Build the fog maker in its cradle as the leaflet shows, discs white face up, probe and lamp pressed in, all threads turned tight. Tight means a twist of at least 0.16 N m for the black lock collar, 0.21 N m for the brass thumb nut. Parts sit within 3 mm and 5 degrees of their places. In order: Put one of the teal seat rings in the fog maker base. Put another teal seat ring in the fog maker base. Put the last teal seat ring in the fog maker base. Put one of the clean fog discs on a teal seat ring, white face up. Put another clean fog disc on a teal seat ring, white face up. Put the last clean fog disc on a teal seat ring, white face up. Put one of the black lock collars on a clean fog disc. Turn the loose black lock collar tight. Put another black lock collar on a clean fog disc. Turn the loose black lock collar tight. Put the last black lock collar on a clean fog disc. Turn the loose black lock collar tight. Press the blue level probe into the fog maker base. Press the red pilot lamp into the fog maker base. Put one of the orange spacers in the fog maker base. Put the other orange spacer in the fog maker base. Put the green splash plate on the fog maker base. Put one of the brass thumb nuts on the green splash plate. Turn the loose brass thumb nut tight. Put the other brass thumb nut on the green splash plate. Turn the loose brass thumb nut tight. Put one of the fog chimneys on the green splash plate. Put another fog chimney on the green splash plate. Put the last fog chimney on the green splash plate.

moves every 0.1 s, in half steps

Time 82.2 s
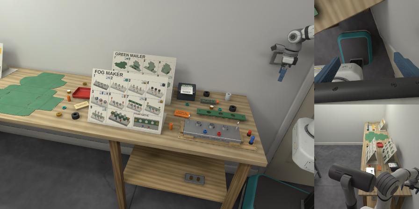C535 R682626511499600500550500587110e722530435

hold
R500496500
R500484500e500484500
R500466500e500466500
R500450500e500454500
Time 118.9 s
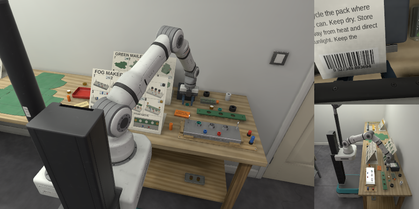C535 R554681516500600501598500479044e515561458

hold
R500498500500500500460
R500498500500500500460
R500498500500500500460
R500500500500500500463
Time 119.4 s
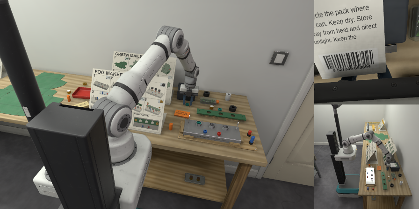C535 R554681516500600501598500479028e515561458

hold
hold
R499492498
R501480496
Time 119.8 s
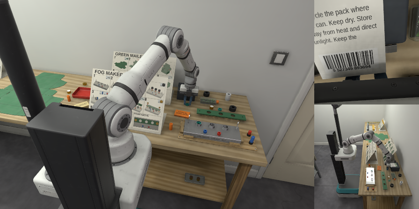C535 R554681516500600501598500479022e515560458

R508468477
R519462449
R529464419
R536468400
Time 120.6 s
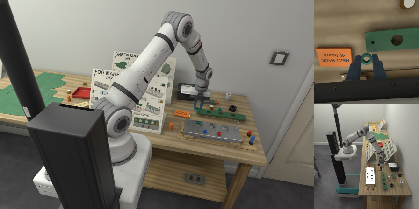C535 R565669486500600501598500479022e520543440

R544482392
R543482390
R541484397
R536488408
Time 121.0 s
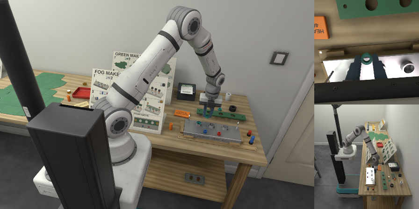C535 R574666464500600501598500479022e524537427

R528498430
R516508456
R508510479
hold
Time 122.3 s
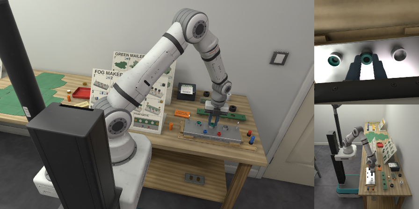C535 R578670454500600501598500479022e528539423

hold
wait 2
R500500500500500500511
hold
hold
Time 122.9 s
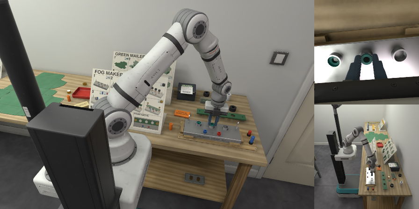C535 R578670454501600501598500479022e528539423

hold
hold
hold
R500494500
R500482500
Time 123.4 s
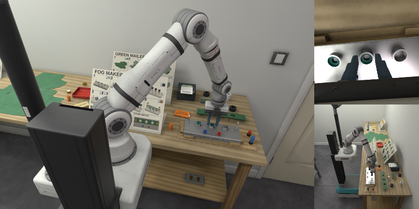C535 R578670454500600501598500479033e528539423

R505472509500500500511
R513472523
R526482549
R537498571
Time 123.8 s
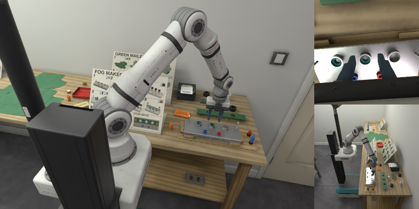C535 R581665459501600501598500479044e527538424

R546508587
R550510594
R550508596
R550508596
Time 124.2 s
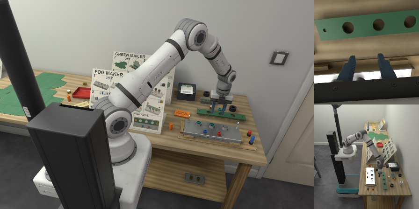C535 R590666477500600500598500479044e532550433

R550508594
R550510594
R548510586
R541510576
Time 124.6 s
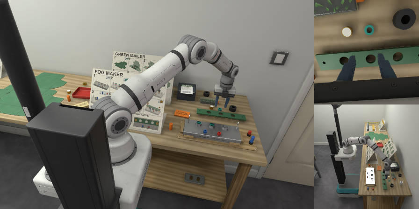C535 R599668494500600500598500479044e536567443

R531508556
R518508534
R511506518
R504504507
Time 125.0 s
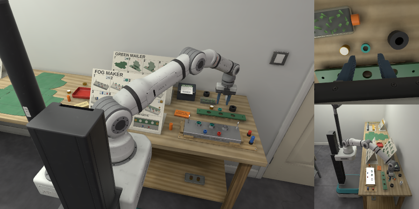C535 R604669504500600500598500480044e538579447

hold
hold
hold
hold
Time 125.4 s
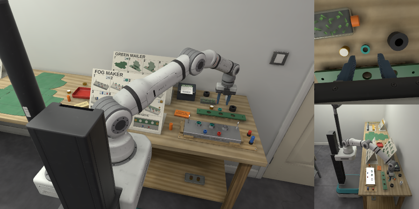C535 R605670504500600501598500480044e538580447

R501512502
R499524502
R497544505
R497550505
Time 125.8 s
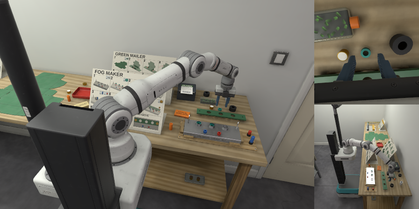C535 R605674505500600501598500479044e539582448

R497546503
R499530502
R500514500
R500504500
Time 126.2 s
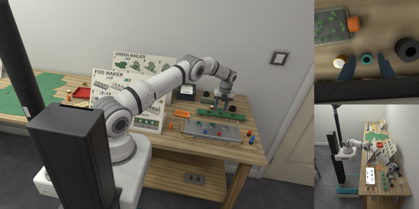C535 R604681505500600501598500479044e539587448

hold
hold
R500500500500500500460
R500500500500500500460
R500500500500500500460
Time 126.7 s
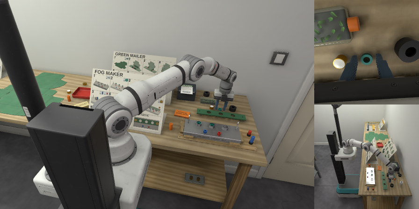C535 R604681505500600501598500479033e539587448

R500498500500500500463
hold
hold
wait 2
R499492498
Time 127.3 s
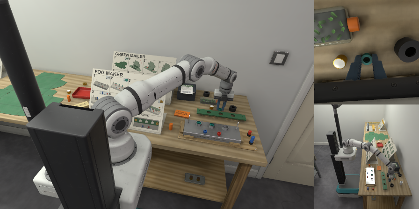C535 R604681505500600501598500479021e539587448

R499478496
R498460478
R491446446
R486444415
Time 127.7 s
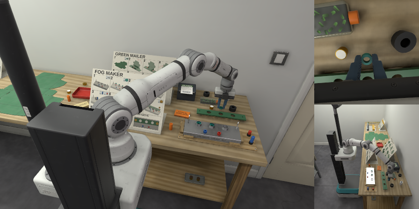C535 R604675501500600501598500480021e538578446

R482452395
R480468387
R481480385
R481484383
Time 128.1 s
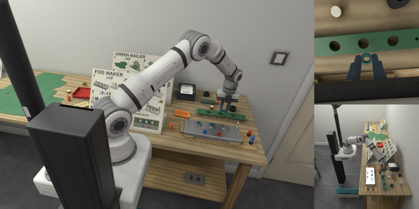C535 R600668479501600501598500479021e536557434

R480484381
R481486389
R482492401
R487500425
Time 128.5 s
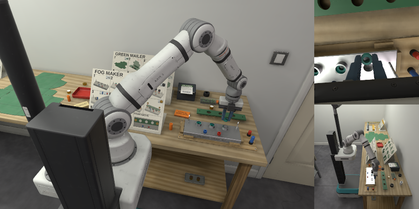C535 R596665457501600501598500479021e535545422

R492508452
R498512478
hold
hold
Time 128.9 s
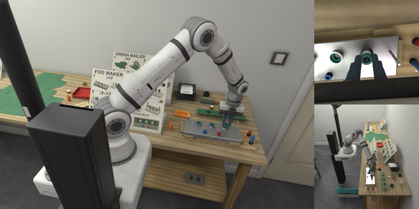C535 R595667450500600501598500479021e535544419

hold
R501506502
R501512502
R501514502
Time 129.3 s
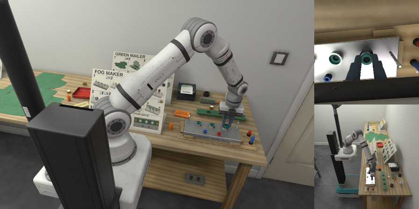C535 R595668450500600501598500479021e536545420

R501512502
hold
R500504500
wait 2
R500500500500500500512
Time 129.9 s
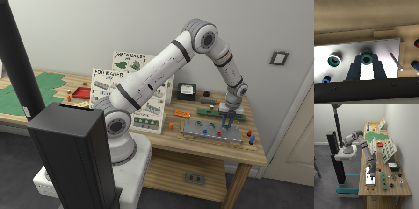C535 R596670451500600501598500479021e536546420

hold
hold
hold
hold
hold
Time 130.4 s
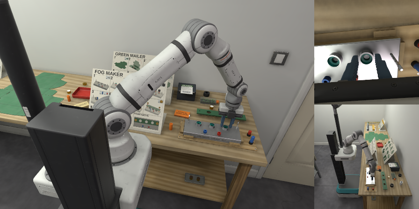C535 R596670451501600501598500479033e536546420

R500492500
R500480500
R498472509500500500510
R495472526
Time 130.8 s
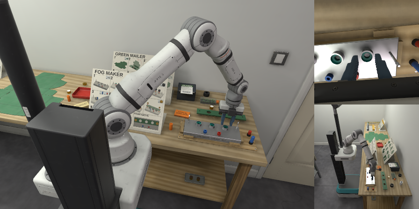C535 R595667451501600501598500479033e535544420

R495482556
R494496581
R493508600
R493510606
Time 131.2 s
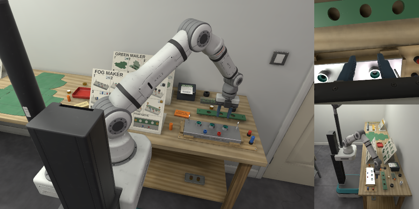C535 R594665468500600500598500479043e533547427

R494508608
R496508607
R496510607
R496510607
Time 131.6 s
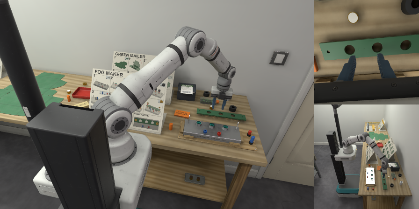C535 R593667487500600500598500479043e533557439

R495510599
R495508585
R497508563
R497510540
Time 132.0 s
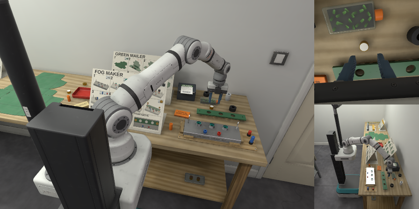C535 R592669506500600500598500479043e532567448

R500508521
R500504506
hold
hold
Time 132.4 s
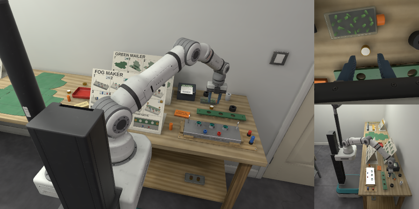C535 R592670507500600501598500479043e532570449

hold
R501510502
R499524502
R497540503
R497544503
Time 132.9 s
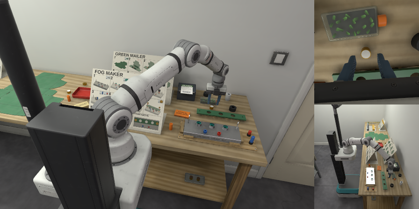C535 R592674508500600501598500479043e532573450

R499538502
R499528502
R500514500
hold
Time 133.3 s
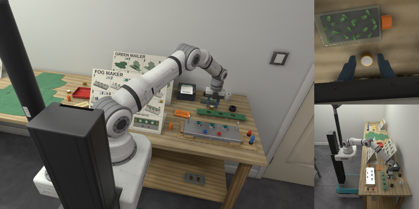C535 R591680508500600501598500479043e533577451

hold
hold
R500498500500498500460
R500498500500498500460
R500500500500500500460
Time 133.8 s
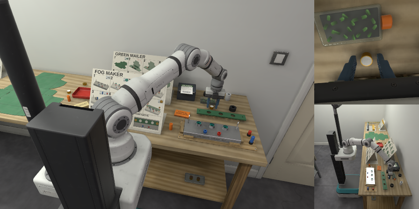C535 R591680508500600501598500480037e533576451

R498500501500500500463
hold
hold
R500496500
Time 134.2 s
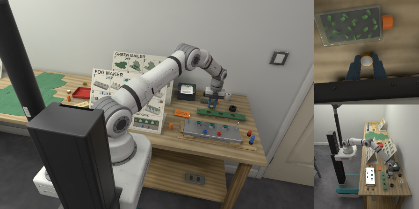C535 R591680508500600501598500480023e533576451

R501484498
R499470490
R491452461
R482444430
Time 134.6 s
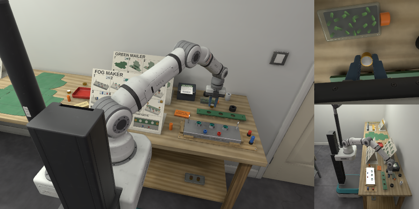C535 R591675506500600501598500480022e532570449

R477446405
R473460393
R472474387
R471482384
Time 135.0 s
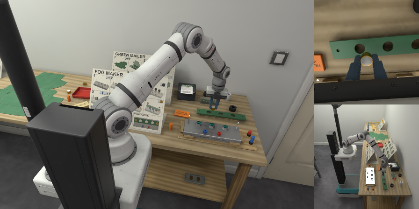C535 R586667485501600501598500480022e529551438

R470484382
R471484385
R475488397
R479494412
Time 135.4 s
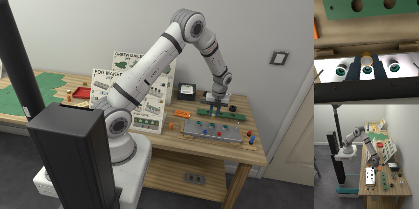C535 R580664463501600501598500480022e526539426

R487506439
R493512467
R496510487
R499504496
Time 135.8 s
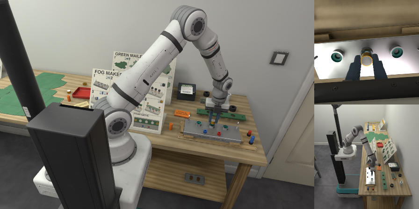C535 R578665454500600500598500480022e526536422

hold
hold
hold
R501506502
R501510502
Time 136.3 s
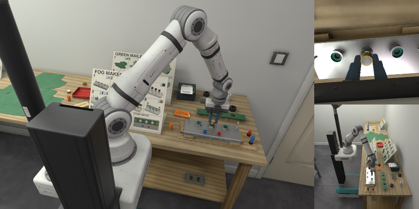C535 R578666454500600500598500480022e526537422

R500514500
R500512500
R499512498
R500510500
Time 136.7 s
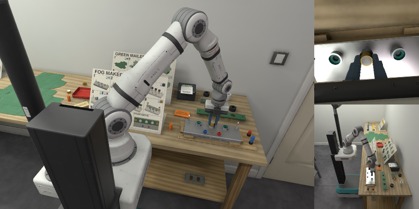C535 R578668454500600500598500480022e528538423

hold
hold
hold
R500500500500500500510
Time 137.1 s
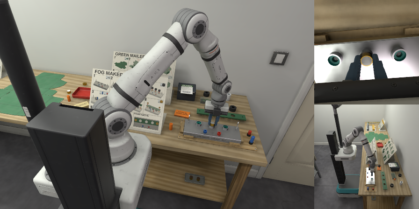C535 R578669454500600500598500480022e528539423

hold
hold
hold
R500492500
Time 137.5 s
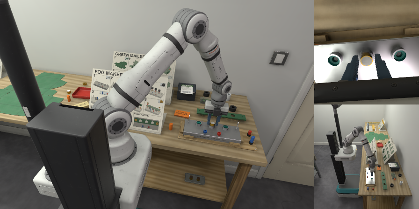C535 R578669454500600500598500480032e528539423

R500478500
R492460509500502500511
R478446525500504500500
R460442549500506500500
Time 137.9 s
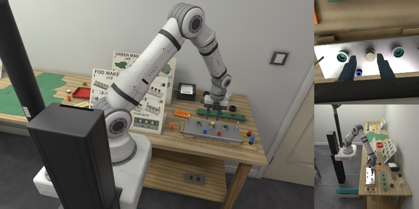C535 R577662456500600501598500479041e524535422

R443444569500508500500
R429452579500510500500
R423456580500510500500
R419460580502508501500
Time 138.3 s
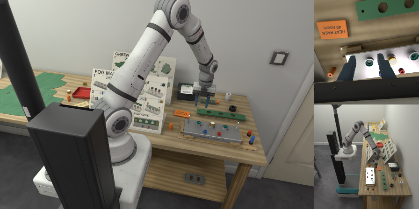C535 R561651473501600500596499472043e513529427

R416464578502508501500
R413468573502508501500
R407470568502506501500
R404472565504504501500
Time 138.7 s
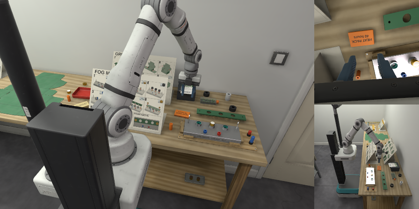C535 R543645487500600502595500468043e502525431

R401476560
R397478555
R393480547502500499500
R389482542504500499500
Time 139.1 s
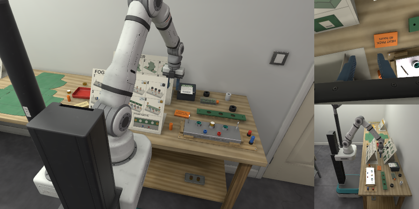C535 R522641498501600504594500467043e491522433

R386486539504498501500
R387488535504496501500
R386490531504496501500
R385492527504496501500
